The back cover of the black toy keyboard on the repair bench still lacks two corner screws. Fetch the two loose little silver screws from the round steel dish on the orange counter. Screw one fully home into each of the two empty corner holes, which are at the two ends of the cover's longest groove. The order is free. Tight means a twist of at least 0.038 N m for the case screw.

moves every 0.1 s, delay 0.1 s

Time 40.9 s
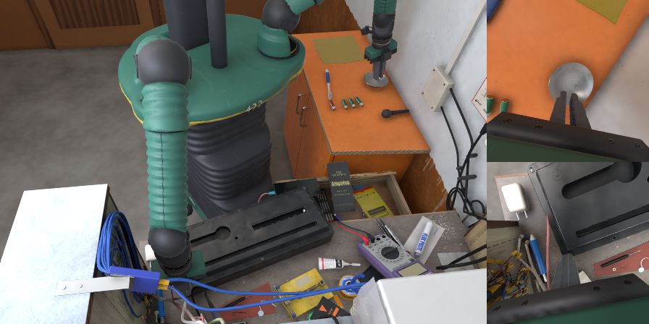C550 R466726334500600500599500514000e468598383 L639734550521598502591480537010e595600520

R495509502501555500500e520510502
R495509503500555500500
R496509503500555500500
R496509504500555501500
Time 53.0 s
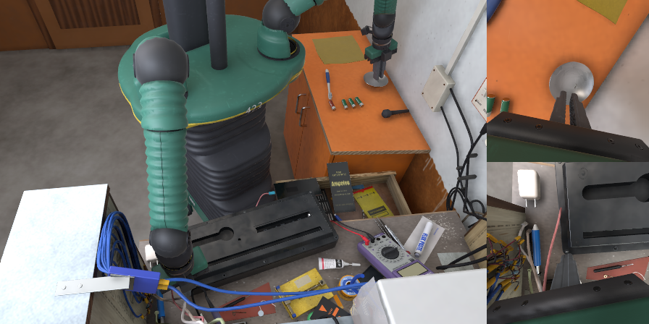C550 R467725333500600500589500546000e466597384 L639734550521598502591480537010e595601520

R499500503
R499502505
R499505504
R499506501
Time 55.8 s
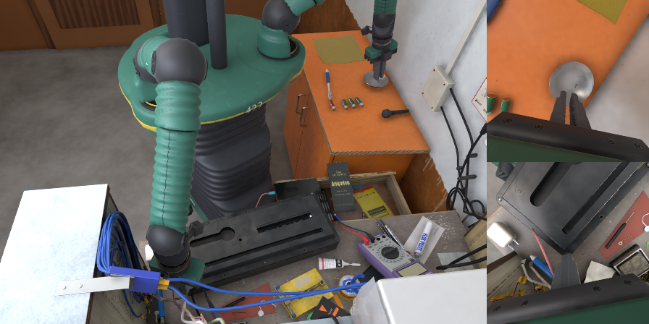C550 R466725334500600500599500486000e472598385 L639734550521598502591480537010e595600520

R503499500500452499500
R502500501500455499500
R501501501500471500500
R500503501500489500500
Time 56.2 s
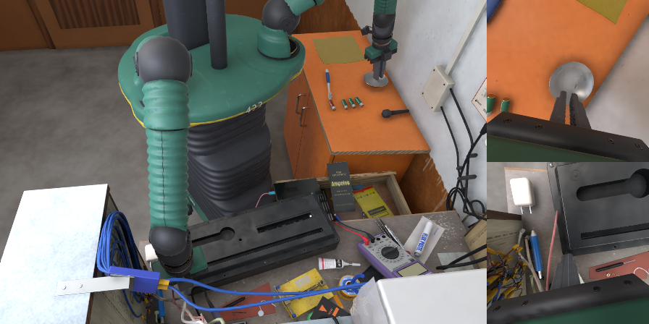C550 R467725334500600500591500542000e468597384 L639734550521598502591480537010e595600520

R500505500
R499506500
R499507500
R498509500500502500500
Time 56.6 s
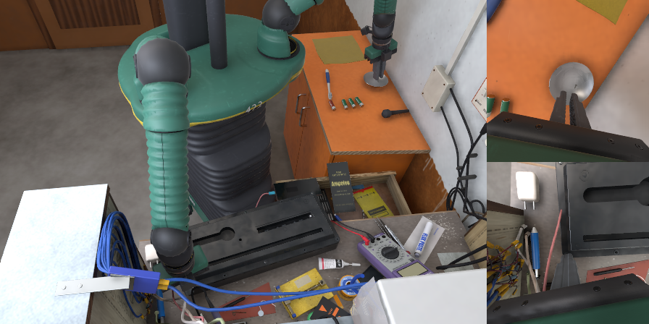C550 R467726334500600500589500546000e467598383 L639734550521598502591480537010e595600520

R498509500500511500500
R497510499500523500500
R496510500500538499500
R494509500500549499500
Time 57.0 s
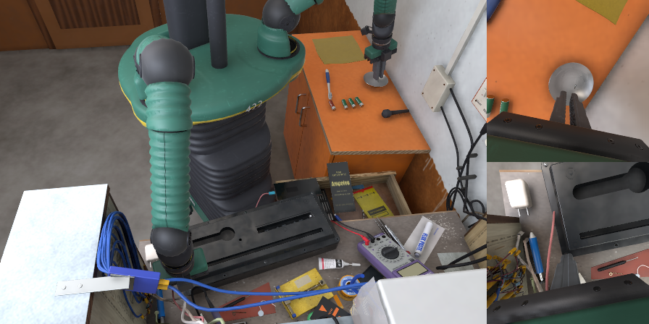C550 R467726334500600499599500517000e469598384 L639734550521598502591480537010e595600520

R494509500501555500500e519510502
R494510501501556500500e520511502
R495509502500556500500
R495509503500555500500
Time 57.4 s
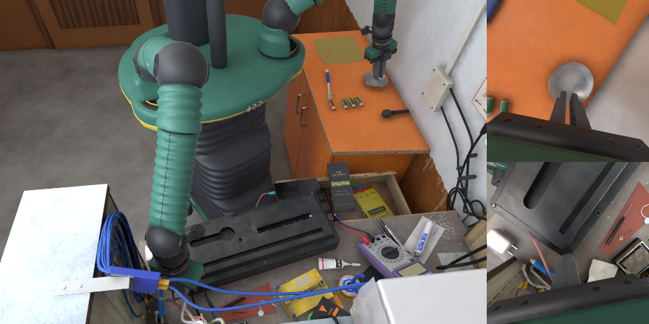C550 R465726335501600500582499442000e476601385 L639734550521598502591480537010e595600520

R496509503500555501500
R496509503500552501500
R492506501500536501500
R494502500
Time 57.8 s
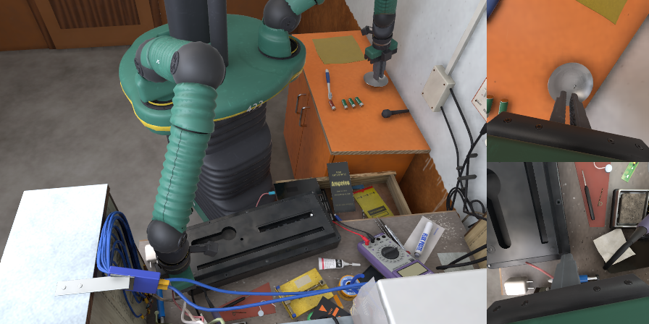C550 R465726336500600499529499404000e481602386 L640735550520598502591480537010e595600520

R495499500
R497495500500498500500
R500495499500481500500
R501496499500463500500
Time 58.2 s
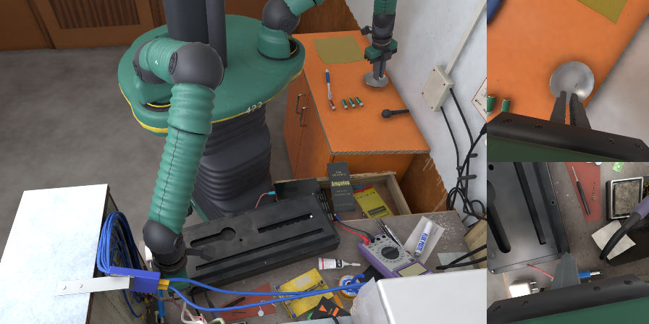C550 R464726335500600500531500405000e481601387 L639734549521598502591480537010e595600520

R501498498500454500500
R502498497500451500500
R502499498500451500500
R502499499500451500500e491497498
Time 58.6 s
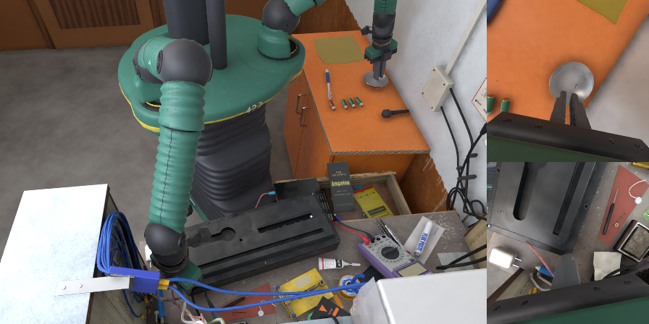C550 R465725335500600500583500445000e476599386 L639734550521598502591480537010e595600520

R503499499500452500500
R504499499500452500500
R504499498500452500500
R504499497500455500500
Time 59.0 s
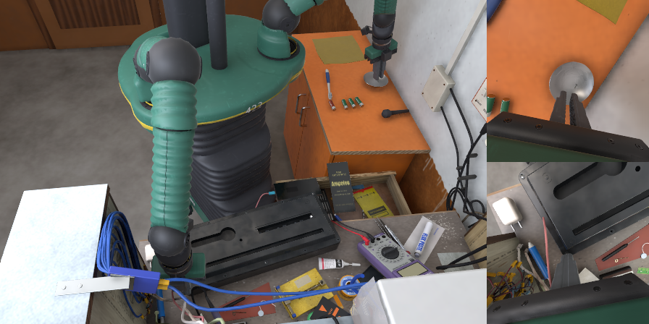C550 R467725334500600500599500512000e472598385 L639734550521598502591480537010e595600520

R502499498500471500500
R500499499500489500500
hold
hold
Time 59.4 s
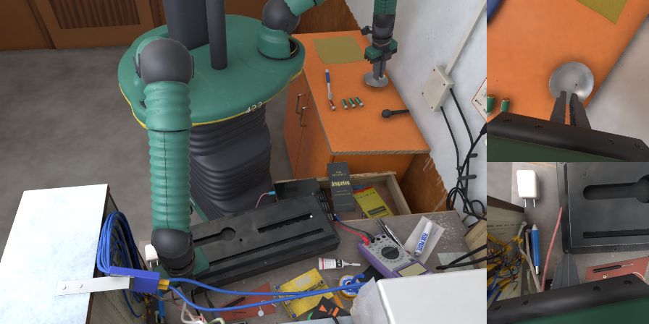C550 R468725333500600500589500546000e468597384 L639734550521598502591480537010e595600520

hold
hold
hold
R498500501
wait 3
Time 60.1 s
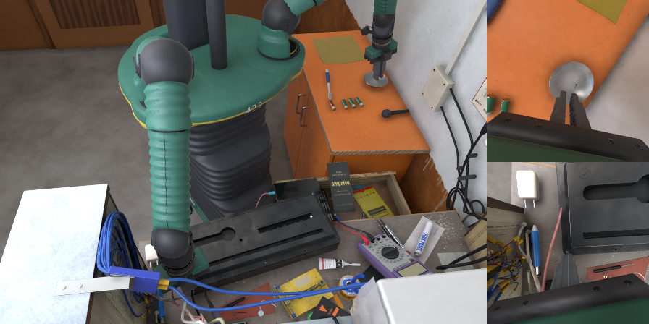C550 R468725333500600500589500545000e468597384 L639734550521598502591480537010e595600520

R498500503
R498502505
R499504505
R499506502
R499507501
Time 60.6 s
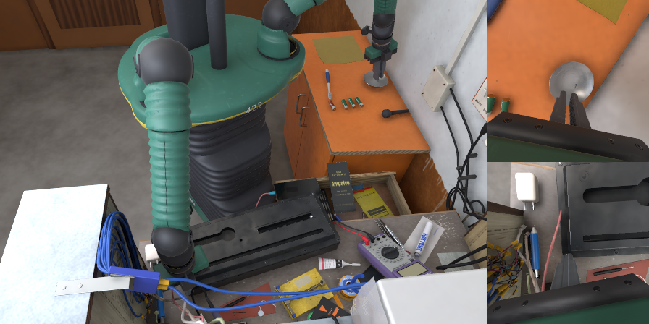C550 R468726335500600500589500545000e468597384 L639734550521598502591480537010e595600520

R499510500500501499500
R498510500500511499500
R497510500501523500500
R496510500501537500500
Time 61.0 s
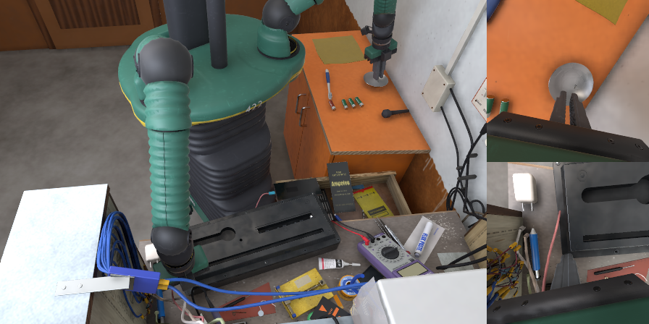C550 R468726335500600499592500540000e468598384 L639734550521598502591480537010e595600520

R495510501500548500500
R494510501500554500500
R494510502501555500500
R494510503501555500500
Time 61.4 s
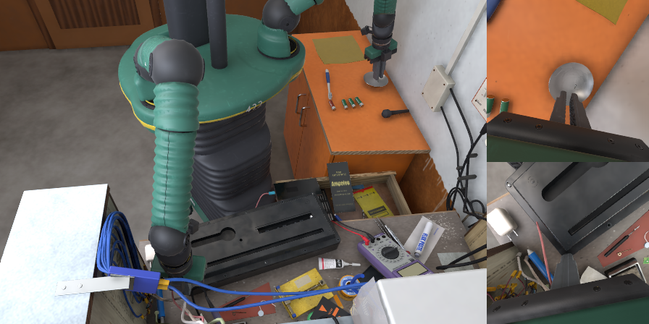C550 R466726334500600499598500478000e473599384 L639734550521598502591480537010e595600520

R494510504500555500500e519510503
R495510505500555500500
R495509505501551501500
R496506504501533501500
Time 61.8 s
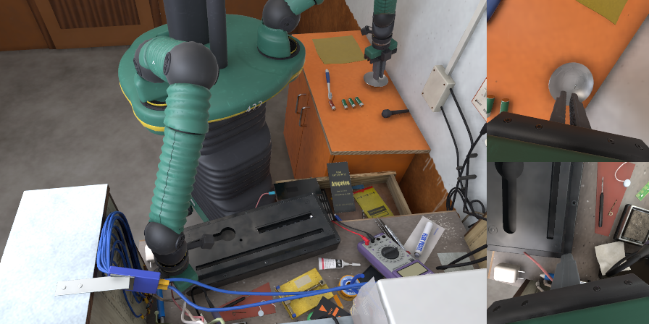C550 R465726336501600499545499411000e481602386 L639734550521598502591480537010e595600520

R497503502
R498499501
R499496501501497501500
R500495499500481501500
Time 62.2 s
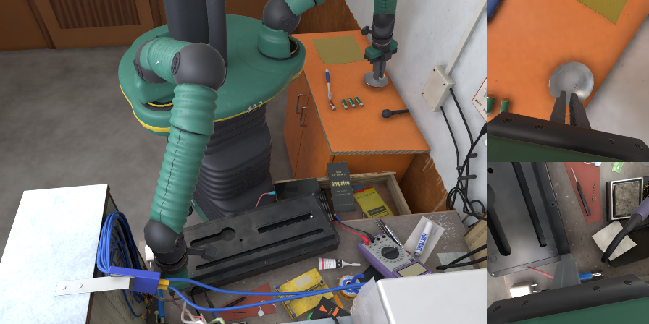C550 R464726336501600500527500404000e482602387 L639734549521598502591480537010e595600520

R501496498500463500500
R501498498500453500500
R501499498500451500500
R502499498500451500500
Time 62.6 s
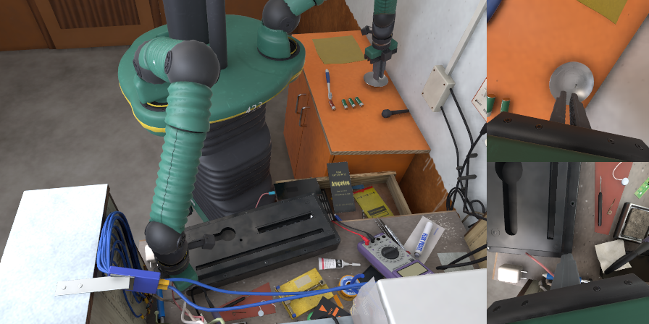C550 R465725335500600500572500431000e477599386 L639734550521598502591480537010e595600520

R503499499500451500500
R503499499500451500500
R502499500500452500500
R502499500500452499500
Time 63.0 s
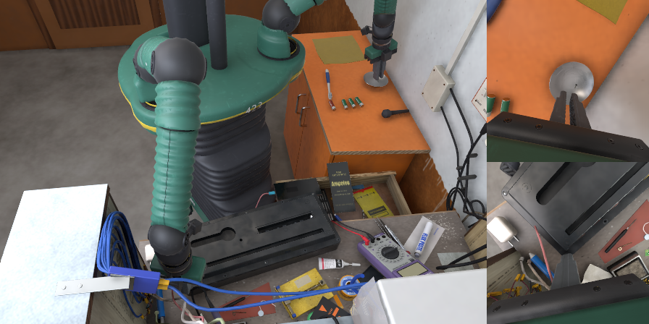C550 R466725335500600500599500486000e473598385 L639734550521598502591480537010e595600520

R502499501500455499500e490498498
R501501501500471500500
R500504501500489500500
R500505500
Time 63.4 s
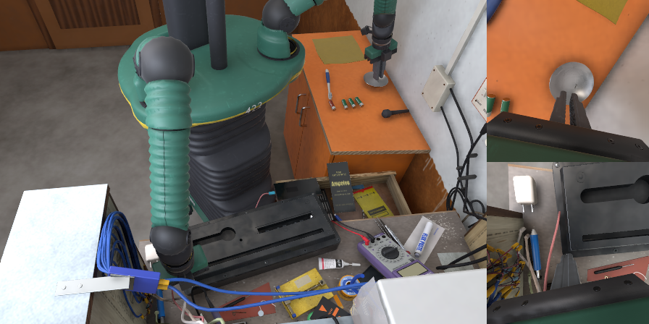C550 R467726335500600500590500544000e469597385 L639734550521598502591480537010e595601520

R499505500
R499508500
R499510500500502500500
R498510500500511500500
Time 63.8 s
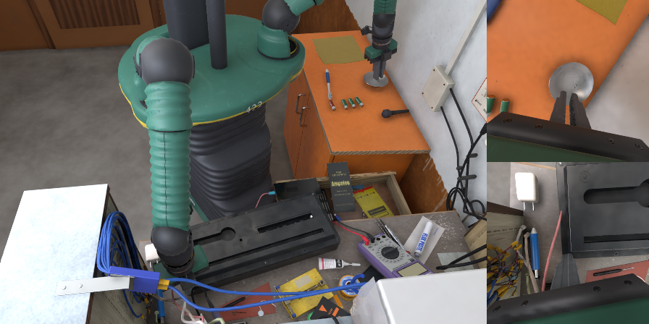C550 R468726335500600500589500546000e469598384 L639734550521598502591480537010e595600520

R497510499500523500500
R496510499501538499500
R495510500500549499500
R494510501500555500500
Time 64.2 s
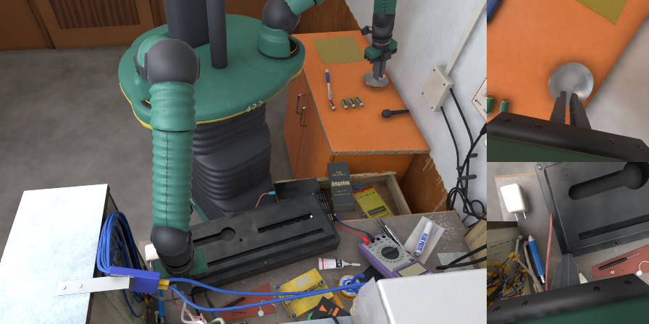C550 R467726335500600500599500517000e471599384 L639734550521598502591480537010e595600520

R494510501500556500500
R494510502501556500500
R494510503501555500500
R494510504500555501500
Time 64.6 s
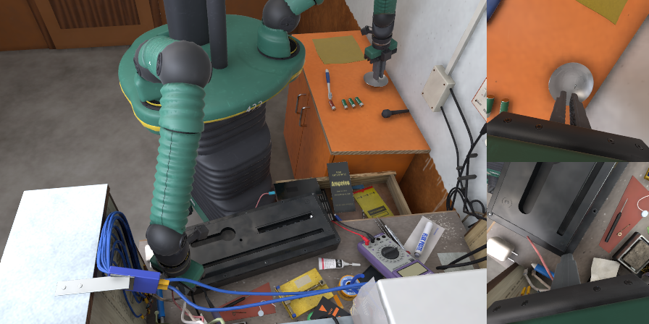C550 R465726335501600500582499442000e476601385 L639734550521598502591480537010e595600520

R495509504500552501500
R495506503501535501500
R496502502
R496499501
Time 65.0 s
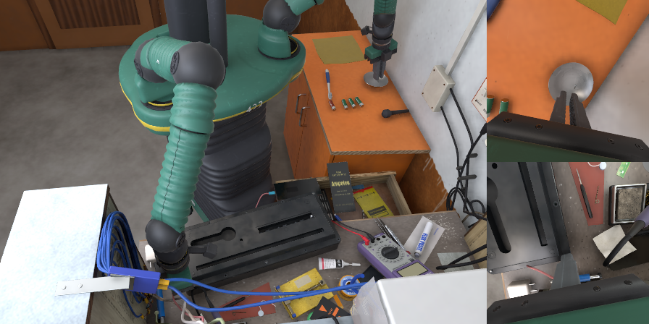C550 R465726336501600499529499404000e481602387 L639734550521598502591480537010e595600520

R497496500500498501500
R499495499499481500500
R501496498499463500500e494495499
R501498498500453500500
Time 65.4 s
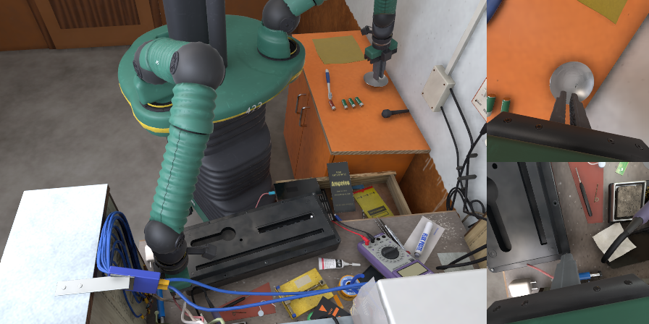C550 R464726336500600500537500407000e481601387 L639734549521598502591480537010e595600520

R502499497500451500500
R502499498500451500500
R502499499500452500500
R503499499500452500500
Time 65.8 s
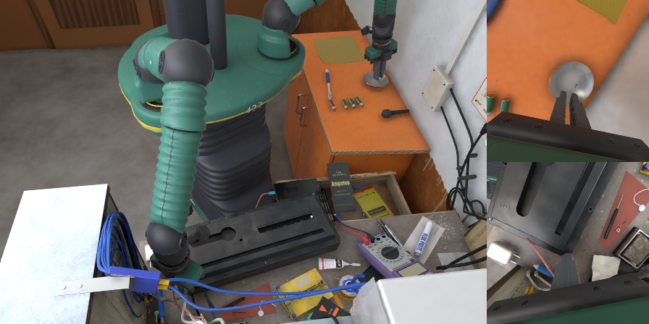C550 R466725335500600500588500453000e476599386 L639734550521598502591480537010e595600520

R504499499500451500500
R504499498500451500500
R504499497500455500500
R502499498500472500500
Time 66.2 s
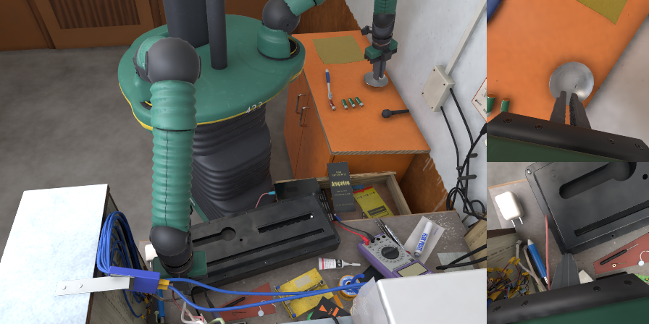C550 R468725334500600500595500530000e469597384 L639734550521598502591480537010e595600520

R500499499500489500500
hold
R499499501
hold
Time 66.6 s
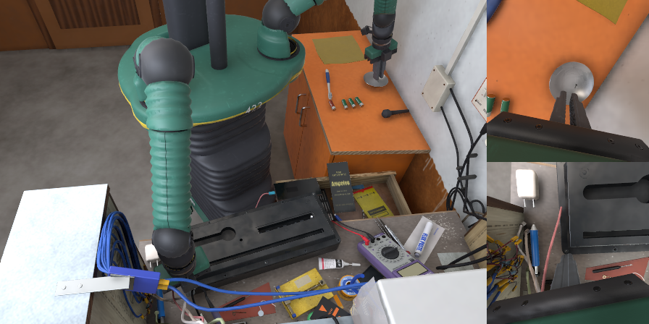C550 R468725333500600500589500546000e469597384 L639734550521598502591480537010e595600520

R498500502
R497501504
R497503505500501500500
R497505503
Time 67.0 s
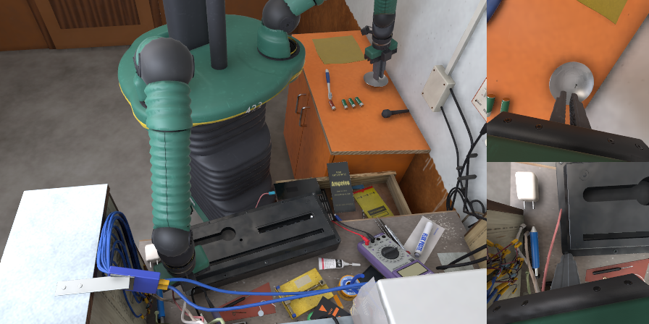C550 R468726335500600500589500545000e469597384 L639734550521598502591480537010e595600520

R498507501
R498509501
R498510500500506499500
R497510500501516499500
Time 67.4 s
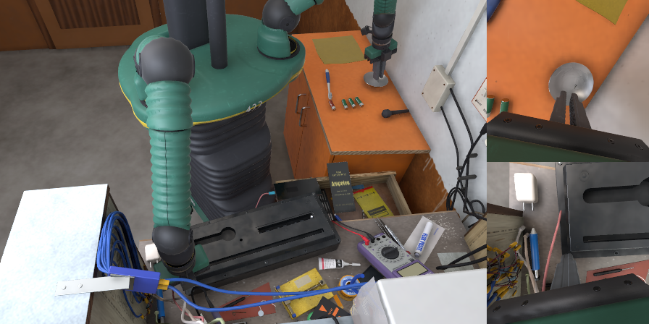C550 R468726335500600499591501542000e469598384 L639734550521598502591480537010e595600520

R496510500501530500500
R495510500501544500500e516509500
R494510501500552500500e518510501
R493510502500554500500e517510501
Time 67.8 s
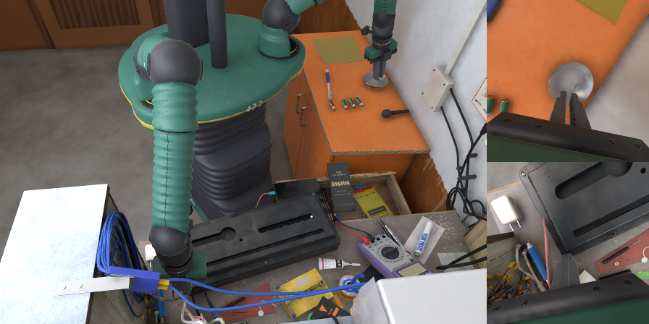C550 R466726335500600500599500487000e473599384 L639734550521598502591480537010e595600520

R493510503500555500500
R494510503501555500500
R494510504501555500500
R494510505501555501500
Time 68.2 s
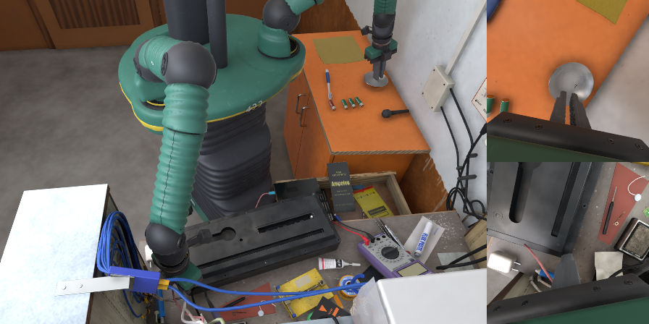C550 R465727335501600500569499427000e477601385 L639734550521598502591480537010e595600520

R495508504501544501500
R497505503501522501500
R498501502
R498497502500501501500
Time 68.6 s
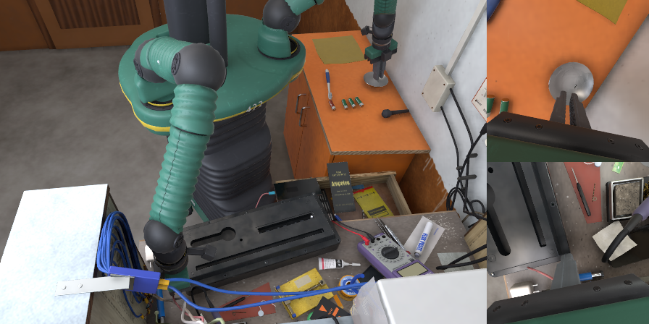C550 R464727336501600500526499403000e482602387 L639734550521598502591480537010e595600520

R499496501500490501500
R500496499500471501500
R501497498500456501500
R502498497500451500500e490496497
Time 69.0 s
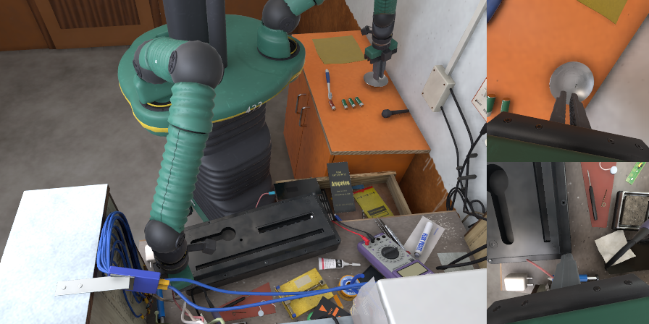C550 R465726336500600500558500419000e480600387 L639734550521598502591480537010e595600520

R502499497500451500500
R502499498500452500500
R502499499500452500500
R502499500500452499500
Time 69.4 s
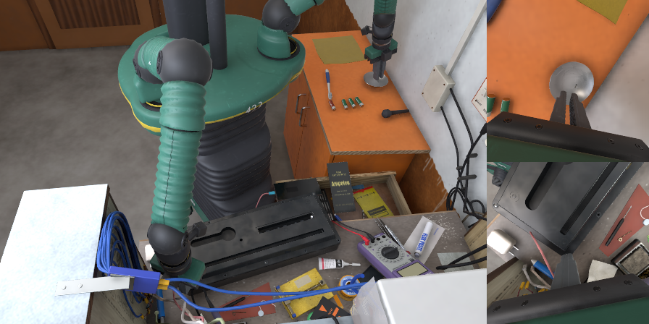C550 R466726335500600500597500477000e475598386 L639734550521598502591480537010e595600520

R503499500500451499500
R503499501500451500500
R502500501500462500500
R500502501500481500500
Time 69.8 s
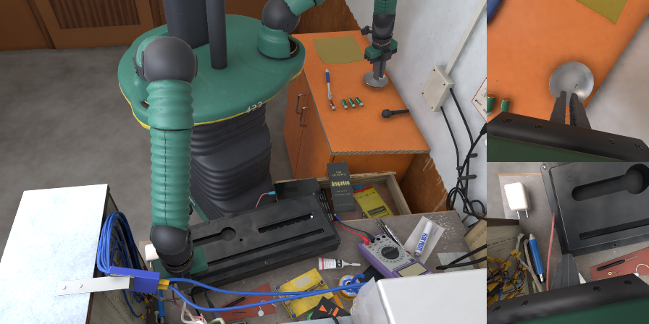C550 R468726335500600500593500537000e470597385 L639734550521598502591480537010e595600520

R499504500
R499506500
R499506500
R499509500
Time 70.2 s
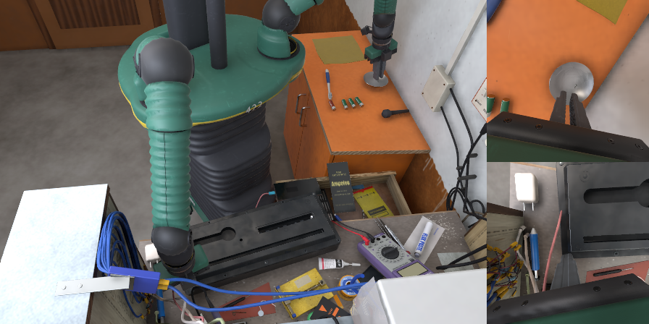C550 R468726335500600500589500546000e469597384 L639734550521598502591480537010e595600520

R498510500500507500500
R497510500500517500500
R496510500501531499500
R495510500501544499500e514510500
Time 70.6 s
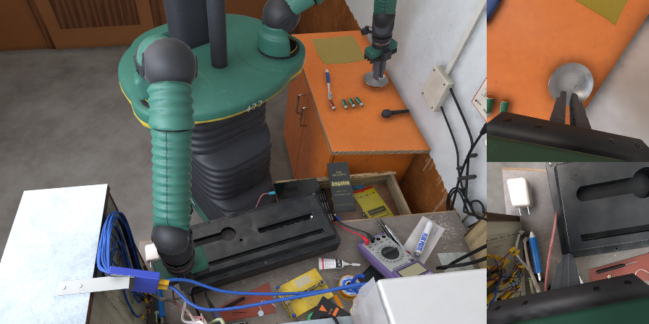C550 R467727335500600499595501531000e470598384 L639734550521598502591480537010e595600520

R494510501500552500500
R494510501500555500500
R494510502500556500500
R494510503501556500500
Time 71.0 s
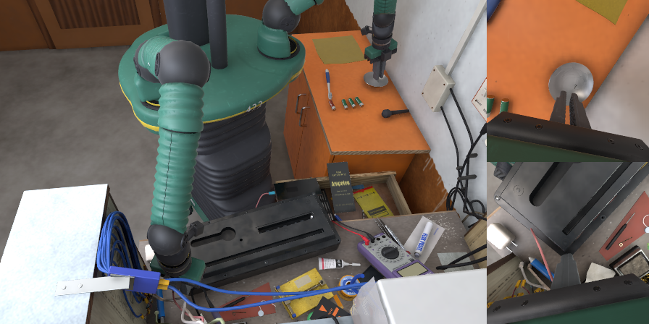C550 R466727335501600499591499459000e475600385 L639734550521598502591480537010e595600520

R494510504501555501500
R494510504501555501500
R495508504500544501500
R497504503500523501500
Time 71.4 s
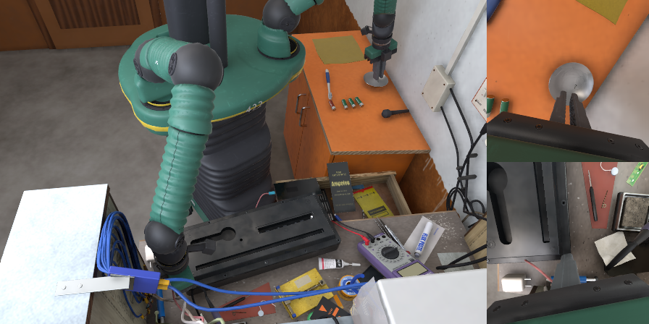C550 R465727336501600500537499407000e480602386 L639734550521598502591480537010e595600520

R497501502
R498497501
R498495500501490501500
R500496499500471500500
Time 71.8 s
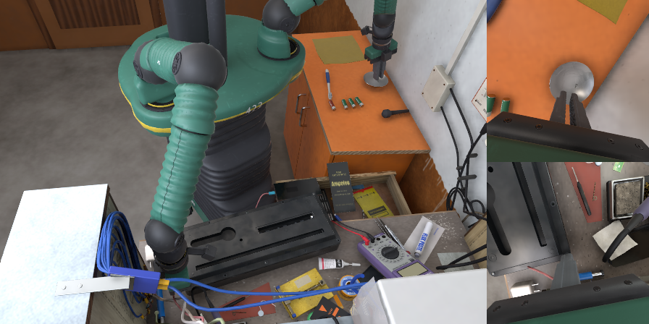C550 R464726336500600500531500405000e482602387 L639734549521598502591480537010e595600520

R501498498500457500500e492496497
R502499498500452500500
R502499497500452500500
R502498498500452500500
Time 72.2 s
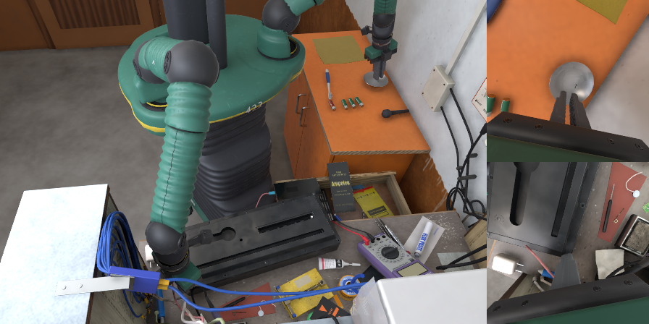C550 R465726335500600500583500444000e477600386 L639734550521598502591480537010e595600520

R502498499500451500500
R503499499500451500500
R504499498500451500500
R505499497500452500500
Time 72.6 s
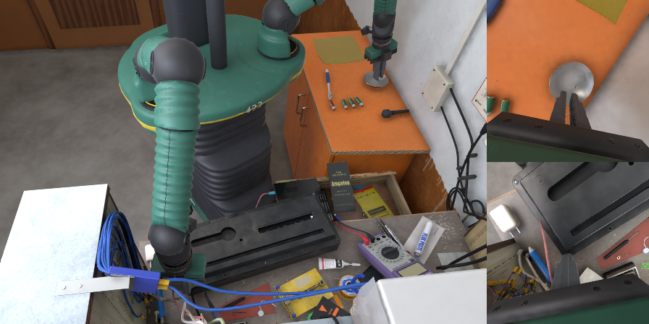C550 R467725335500600500600500503000e473598385 L639734550521598502591480537010e595600520

R504499497500462499500
R501499499500481499500
hold
hold
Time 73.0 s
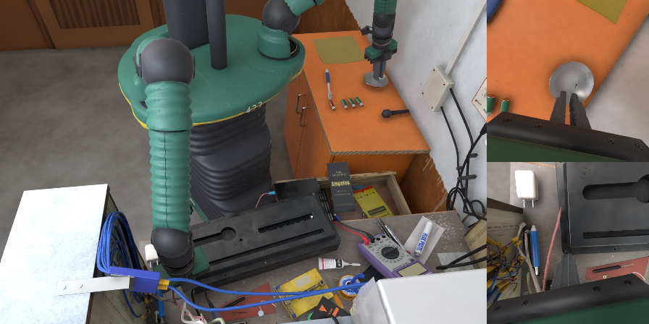C550 R468725334500600500589500546000e469597384 L639734550521598502591480537010e595600520

hold
R498501503
R496503505
R496504504
R498505502
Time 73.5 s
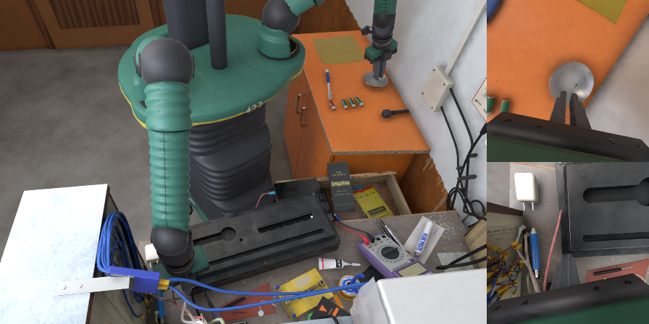C550 R467726335500600500589500545000e469597384 L639734550521598502591480537010e595600520

R499507501
R499510501500502500500
R498510500501511500500
R497510500501523500500e511509499
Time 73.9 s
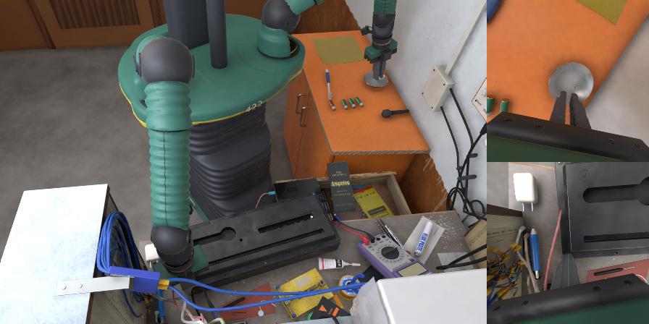C550 R467727335500600499591500543000e469598384 L639734550521598502591480537010e595600520

R496510500501537500500
R495510501500548500500
R494510501500554500500
R494510502500555500500
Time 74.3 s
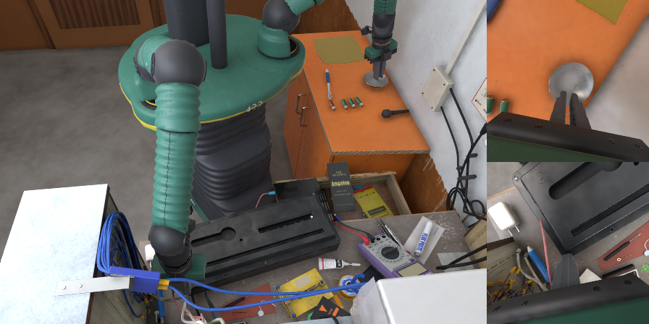C550 R466727335500600499597500478000e475600385 L639734550521598502591480537010e595600520

R494510503501555500500
R494510503501556500500
R494510504501556500500
R495510504500551501500
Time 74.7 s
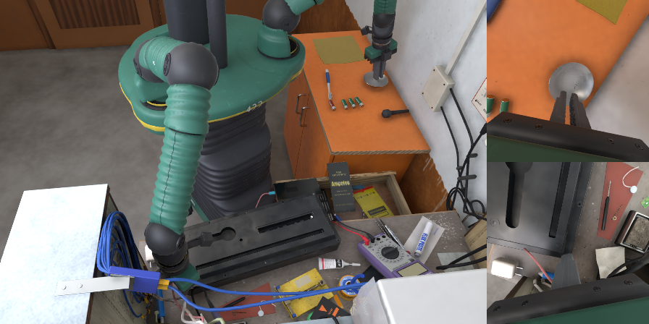C550 R465727336501600500560499420000e478602385 L639734550521598502591480537010e595600520

R496506503500533501500
R497503502
R497499501501503501500
R498496501501497501500e507500504
